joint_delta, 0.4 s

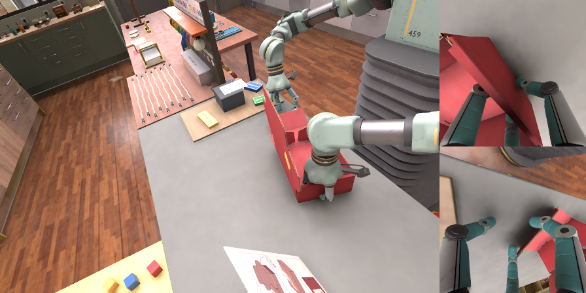R joints 46 60 -52 116 -129 94 126, 434 -258 34, 10 33 -94, 27 90 35, 66, tips 0 -41 146, 35 21 147, -36 20 147. L joints 88 23 -105 80 -115 88 104, 561 118 22, 0 0 -100, 30 95 0, 3, tips 0 13 145, 6 -6 143, -4 -6 143. Torso joints 384. Base. Camera 864 428 650, -14 -72 -68, -89 39 -23

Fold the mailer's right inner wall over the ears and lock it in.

R443464559491549414517501i500500500m500501500 L497499500498499498500526t500471481i472518473m529520471 B500500500
